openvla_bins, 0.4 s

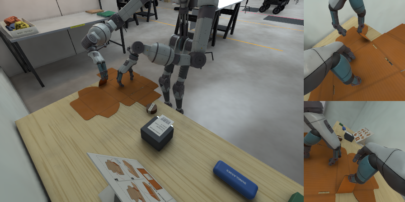R -326 -171 1012, 14 89 43, 43 34 -84, 54, tips 22 21 153, 30 96 155, 6 96 154. L -189 -148 1093, 1 73 68, 68 -50 53, 77, tips 20 -9 153, 30 -107 155, 6 -105 155. Base. Camera 643, -2 -74 -67

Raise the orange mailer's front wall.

119 85 163 148 155 159 93 127 133 128 128 124 128 128 124 128 116 127 120 129 164 162 165 129 127 128 128 129 128 127 130 127 128 128 128
